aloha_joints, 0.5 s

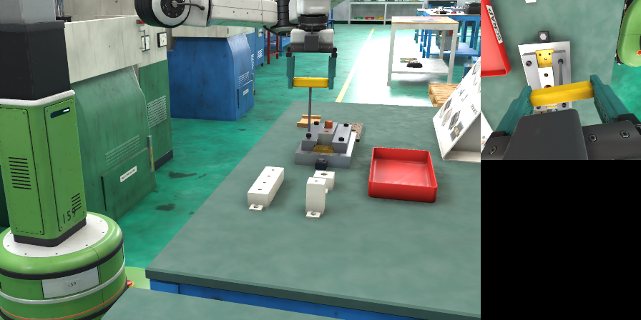R joints -51 82 77 115 -88 -105 20, 714 -32 190, 0 0 -100, -99 -14 0, 83. Torso joints 388. Base. Camera 911 -1238 398, -28 91 -31, 96 29 -1
[-0.887, 1.439, 1.337, 1.999, -1.544, -1.837, 0.343, 0.88, 0.388, 0.000, 0.000, 0.000]

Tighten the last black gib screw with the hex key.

[-0.883, 1.431, 1.332, 2.002, -1.539, -1.845, -0.735, 0.78, 0.389, 0.000, 0.000, 0.000]
